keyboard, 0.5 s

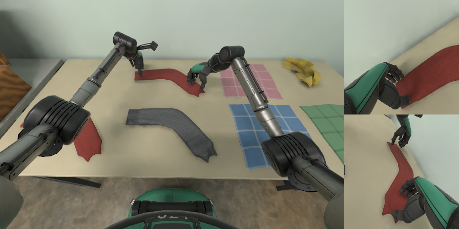R 114 424 467, 0 100 0, -67 0 74, 48, tips 15 15 125, 21 78 125, 4 79 125, -12 79 122, -27 81 109. L -167 424 581, -1 100 0, 11 0 -99, 49, tips 15 -15 124, 21 -79 125, 4 -79 125, -12 -79 122, -27 -81 110. Base. Head 0 45. Camera 1237, 0 82 57, 100 0 0

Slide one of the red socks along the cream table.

R> f3 x1 L> f2 x1
